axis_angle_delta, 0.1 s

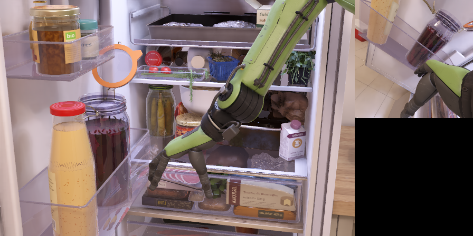R 468 -396 33, 4 -1 -100, 100 -5 5, 96, tips 15 -12 123, 21 106 124, 4 106 125, -13 107 122. Camera 275 517 480, 20 -93 -30, -98 -21 0

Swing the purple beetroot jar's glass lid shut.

position: -0.3 -0.5 1.5; rotation: -0.09 -0.69 -0.72 8.4
